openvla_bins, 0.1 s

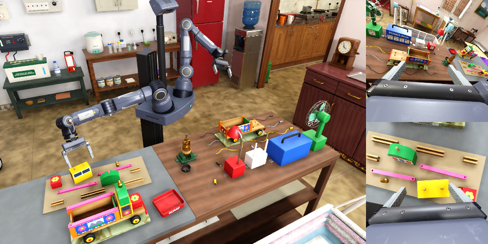R -552 210 1317, 29 94 20, -76 35 -55, 110. L 291 -350 1757, 12 82 -56, -92 -13 -38, 110. Base. Camera 995, 0 -85 -53

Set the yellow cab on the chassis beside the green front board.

127 128 128 128 128 128 255 128 128 128 128 128 128 255 128 128 128
